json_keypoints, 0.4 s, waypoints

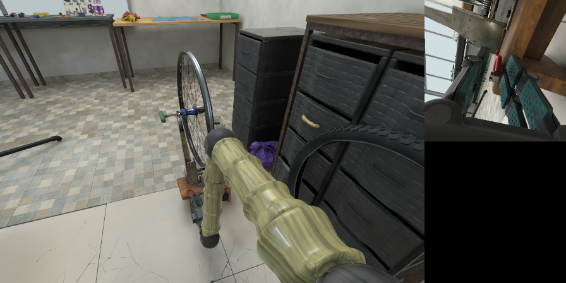R 756 -347 160, 98 -21 1, 1 0 -100, 26. Base. Head -33 36. Camera 124 -48 1040, 68 -44 -59, -54 -84 0
{"arm": {"points": [639.0, -321.6, 159.4, 756.1, -346.9, 183.2, 756.4, -346.8, 137.1]}, "base": [0.0, 0.0, 0.000], "head": [-0.574, 0.626]}

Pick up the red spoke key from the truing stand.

{"arm": {"points": [660.3, -326.0, 156.7, 777.5, -351.5, 180.4, 777.7, -351.4, 134.3]}, "head": [-0.572, 0.627]}
